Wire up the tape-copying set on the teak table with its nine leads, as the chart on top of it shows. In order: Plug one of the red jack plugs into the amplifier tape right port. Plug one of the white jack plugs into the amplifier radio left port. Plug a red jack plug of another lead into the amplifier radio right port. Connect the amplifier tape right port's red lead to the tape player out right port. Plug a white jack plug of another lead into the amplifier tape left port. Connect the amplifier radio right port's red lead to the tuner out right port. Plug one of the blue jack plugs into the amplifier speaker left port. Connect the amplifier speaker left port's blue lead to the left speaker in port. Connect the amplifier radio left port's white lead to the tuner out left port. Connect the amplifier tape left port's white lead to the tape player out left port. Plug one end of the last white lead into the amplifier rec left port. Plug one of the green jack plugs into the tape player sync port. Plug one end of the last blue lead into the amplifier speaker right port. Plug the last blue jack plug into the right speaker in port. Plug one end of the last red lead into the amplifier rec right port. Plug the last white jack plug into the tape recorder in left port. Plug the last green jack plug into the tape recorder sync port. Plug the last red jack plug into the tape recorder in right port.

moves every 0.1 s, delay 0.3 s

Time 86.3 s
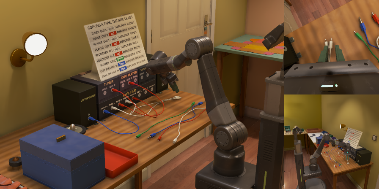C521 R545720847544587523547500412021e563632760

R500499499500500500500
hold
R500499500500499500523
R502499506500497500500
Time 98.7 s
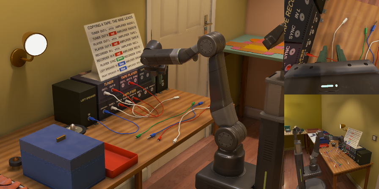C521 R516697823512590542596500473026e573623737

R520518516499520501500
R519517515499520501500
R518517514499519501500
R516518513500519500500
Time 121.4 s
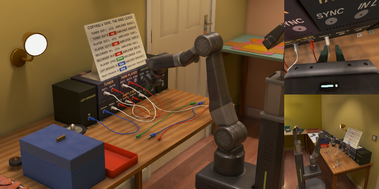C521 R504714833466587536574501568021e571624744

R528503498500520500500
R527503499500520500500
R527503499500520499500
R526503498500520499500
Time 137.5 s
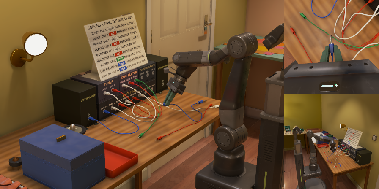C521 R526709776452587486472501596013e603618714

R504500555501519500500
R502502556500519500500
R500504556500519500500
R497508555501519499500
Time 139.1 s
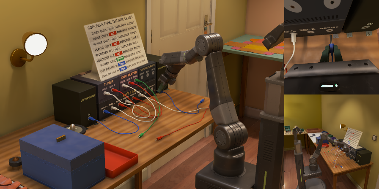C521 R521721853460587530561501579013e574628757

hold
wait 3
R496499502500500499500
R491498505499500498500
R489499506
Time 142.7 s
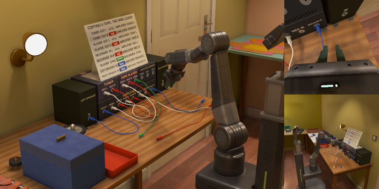C521 R535714850473588540583500555023e580623747

R531502490501518499500
R531503489500518499500
R530502489500519500500
R530502489500519500500
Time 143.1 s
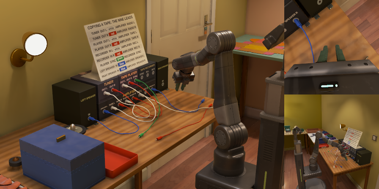C521 R550716845485587546595500530023e585621741

R530501489501519500500
R530502489501519500500
R530503490500519500500
R528506491500518499500
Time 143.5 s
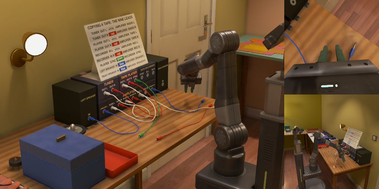C521 R563717840498587549600500503023e588620736

R524509493500517499500
R516510496501513500500
R508509499501509500500
R503505500
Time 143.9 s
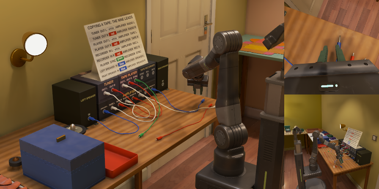C521 R575719836512587548597500476023e590619734

hold
hold
hold
hold
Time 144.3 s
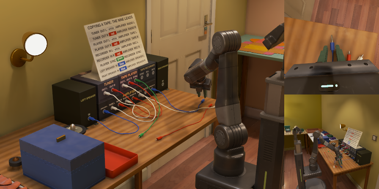C521 R580723836519586547593500463023e589620736

hold
R499500500
hold
R500500500
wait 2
R501507501499501500500
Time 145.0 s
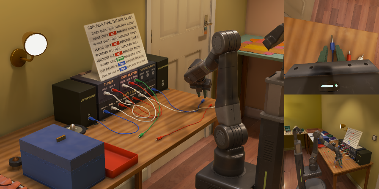C521 R580723836519586547593500463023e589620736

R502514503499502500500
R503517503500502500500
R503515502501502500500
R502509501
hold
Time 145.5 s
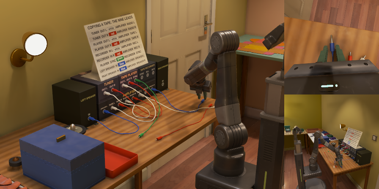C521 R580727837519587545592500461023e588620739

hold
R500500499500500500477
hold
hold
hold
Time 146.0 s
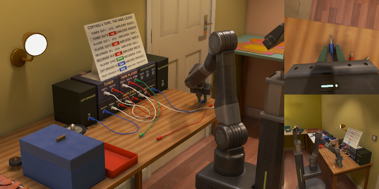C521 R581730837520587546592500460023e587621742

R500498500
R498490500500498500500
R495481501500495500500
R487476507500489500500
R478477515500485500500
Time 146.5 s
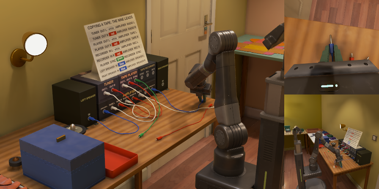C521 R581730837520587546592500460014e587621742

R474482520500483500500
R475486521500481500500
R477489520500481500500
R479490519500481500500
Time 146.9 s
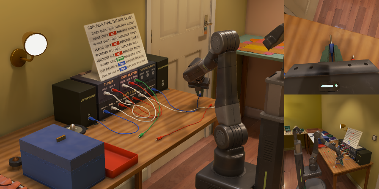C521 R576721841514587548596500473013e588620739

R480491517500481501500
R482492516501481501500
R483493515501481500500
R483494514500481500500
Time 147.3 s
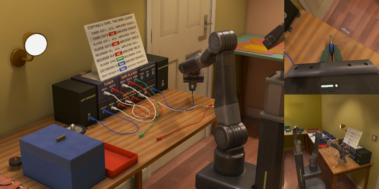C521 R566717849500587549600499501013e586621743

R483496514500481500500
R483497514500481500500
R483499515500482500500
R483501515500482500500
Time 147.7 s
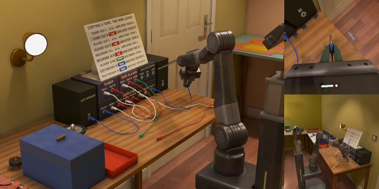C521 R558714856486587548596500528013e585623747

R482503516500481500500
R480505518500481500500
R479510519500482500500
R478513519501483501500
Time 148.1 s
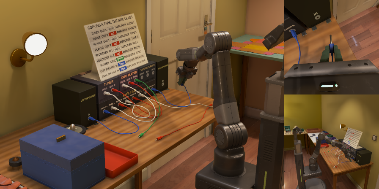C521 R551714863474587542585500553013e583625755

R481513516501486501500
R485510512500490500500
R492505505500495500500
R497501500
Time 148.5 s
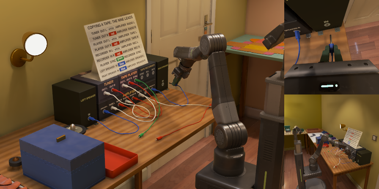C521 R542718871463587533568500574013e579631767

hold
hold
hold
hold
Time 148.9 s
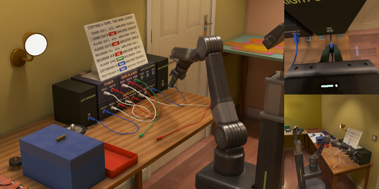C521 R537721875460587530561500580013e577634772

hold
R501498498
hold
hold
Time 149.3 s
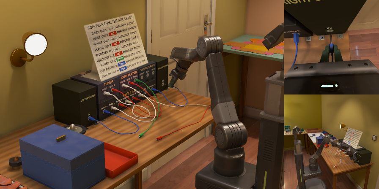C521 R537721875460587530561501579013e577634772

hold
hold
R495499502500500499500
R491500505499500498500
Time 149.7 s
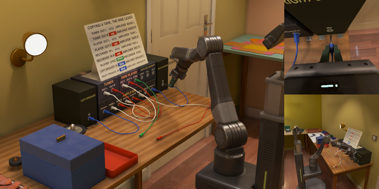C521 R538721875460587530561500579013e577634772

R490500506
R491499506
R489498508
R485501511
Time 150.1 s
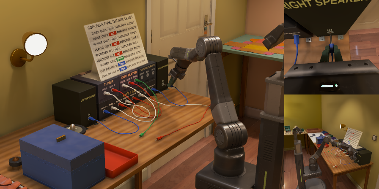C521 R536721876462588529561500579013e576635773

R486500510501500501500
R487499509502500502500
R485499510503500503500
R485499511504500504500
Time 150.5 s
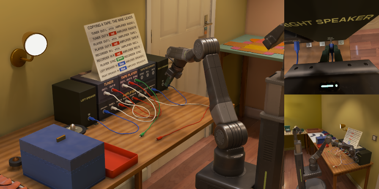C521 R531721879462588529561500580013e573638777

R488499509504500504500
hold
hold
R492499506503500503500
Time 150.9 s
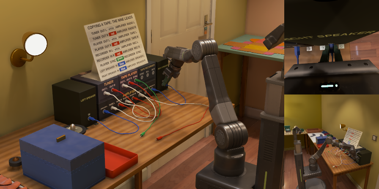C521 R529721881462588528561501579014e572640779

R495499504502500502500
R497499502501500501500
R499499500501500500510
R499499500501500500508
hold
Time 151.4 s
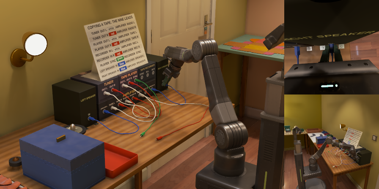C521 R529721881462588528561501579013e572640779

hold
hold
hold
R502497497
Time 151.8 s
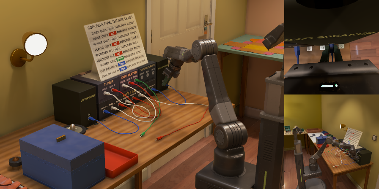C521 R529721881463588528561500579013e572640778

R505490494
R507483488500499500500
R508482472500496500500
R508486456500493500500
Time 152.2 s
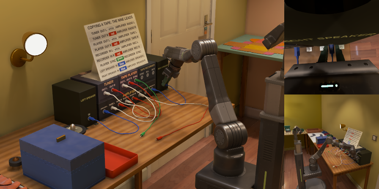C521 R529721881462588529561500579021e572639778

R507492447500491500500
R505497444500489500500
R503501443500488500500
R502502443500487500500
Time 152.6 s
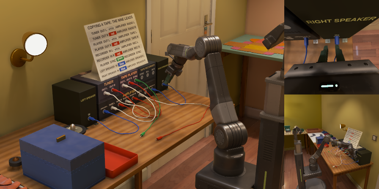C521 R532715870461588527556500583021e576633769

R501503443500485500500
R500503443500484500500
R499503443499484500500
R498503443499484500500
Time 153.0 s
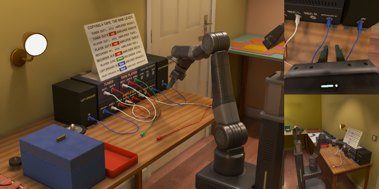C521 R534715847456588520542500591021e582625753

R498503443500483500500
R497503443500482500500
R496503443499481500500
R495502443499481500500
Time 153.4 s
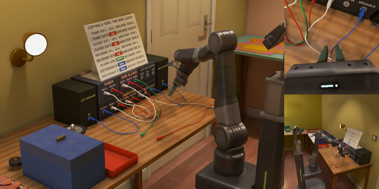C521 R533717823453588509520500598021e587620739

R494501444499481501500
R493501444499481501500
R492501444500481500500
R491500443500481500500
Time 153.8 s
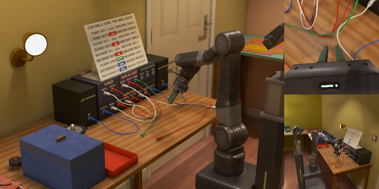C521 R531718798452588497492500600021e592618727

R491499444499481500500
R491499445499482501500
R490500445499483501500
R489500445499483500500
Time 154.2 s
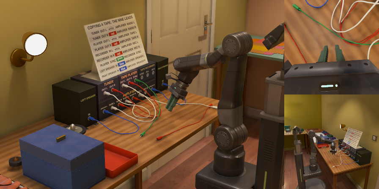C521 R529718777454587485469500595021e599618718

R488500445499484500500
R488500446499485501500
R488503447499486501500
R488505450499487500500
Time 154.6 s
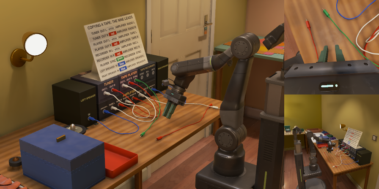C521 R525718754459587473445500583021e606618714

R489508462499491500500
R492509475499495500500
R495506488
hold
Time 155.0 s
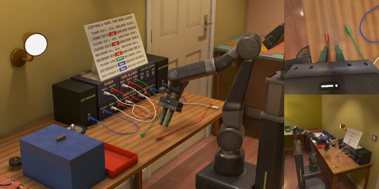C521 R520719731465587464428500569021e610619716

hold
hold
hold
hold
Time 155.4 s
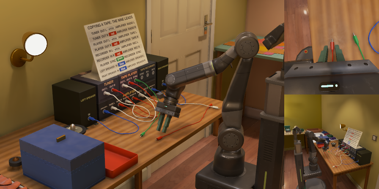C521 R517722722468587461423501564021e608619717

R500500501
R500501502
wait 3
R498507498500501500500
R496515496500503500500
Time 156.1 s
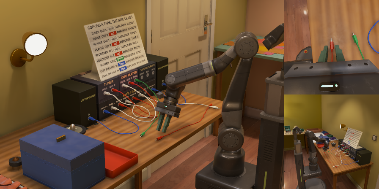C521 R517723722468587461423501564021e607618717

R496518496500503500500
R497516496500503500500
R498509497
R499503499
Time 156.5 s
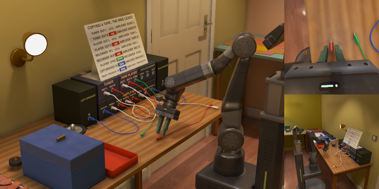C521 R516726721467587462425501566021e605618718

hold
R501500501501500501479
hold
R500500500500500500500
R500500500
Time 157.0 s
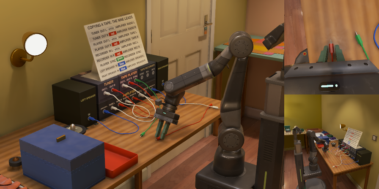C521 R515730720467587463427501568021e602618718

hold
hold
R500498500
R501492502500502500500
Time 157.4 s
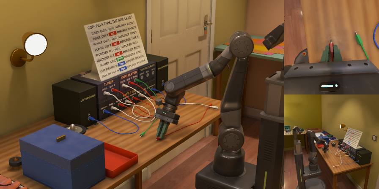C521 R515730720466587463427500568012e602618718

R504484506500505500500
R512478517500511500500
R519476528500515500500
R523477536500517500500
R524481542500517500500
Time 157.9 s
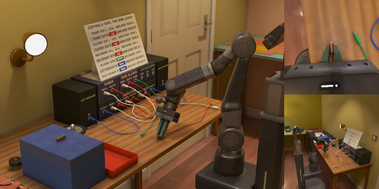C521 R516727721465587464429500570011e606618718

R523484545500517500500
R522486547500517500500
R520487548501517500500
R517488550501517499500
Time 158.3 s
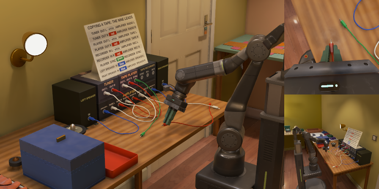C521 R525717736457586473447500585011e620621711

R514489551500517499500
R511491553500517500500
R507492554500517500500
R503494555500518499500
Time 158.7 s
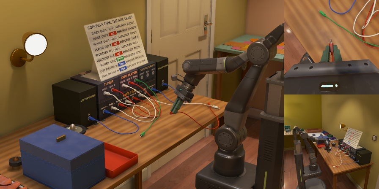C521 R534711756452586485470500595011e619622702

R499496556501518499500
R496498555501518500500
R491500554501518501500
R487502554500517500500
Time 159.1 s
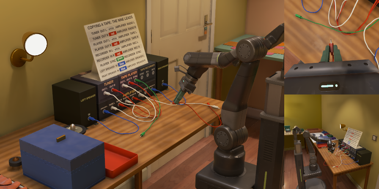C521 R537708778450586497495501600011e609619705

R483505552500516500500
R480507550501516500500
R477508548501515500500
R474510547501514500500
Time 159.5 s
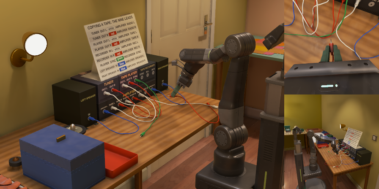C521 R534707801450586510520501598011e599618718

R472513545501514500500
R471515542501513501500
R470516538500512501500
R470517535500510501500
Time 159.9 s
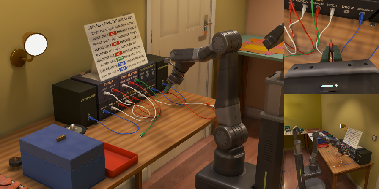C521 R525711822454586520541500591011e588620734

R475515526501508500500
R483512516501505500500
R491505506501503500500
R497501501
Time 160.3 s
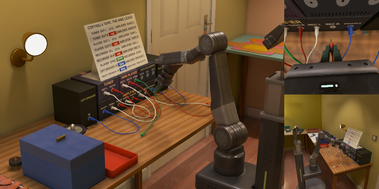C521 R515717837458586527555501583011e575625748

hold
hold
hold
hold
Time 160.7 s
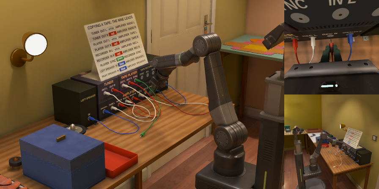C521 R508721843460586531561500579011e571627752

R501499499
R501498498
hold
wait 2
R496500503500500501500
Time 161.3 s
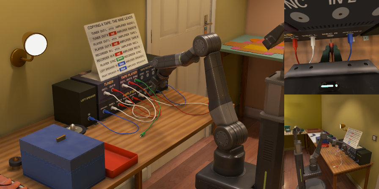C521 R508721843460586531561500579011e571627752

R491500506
R490500507
R491499506501500501500
R491499506
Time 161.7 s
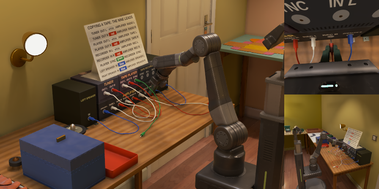C521 R507721844459586531561500579011e570627753

R489499508502500502500
R488499509503500503500
R487499510503500504500
R488499509
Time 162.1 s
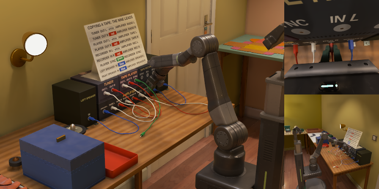C521 R504721846459586531561500579011e568629755

R488499509504500504500
hold
hold
R491499507503499503500
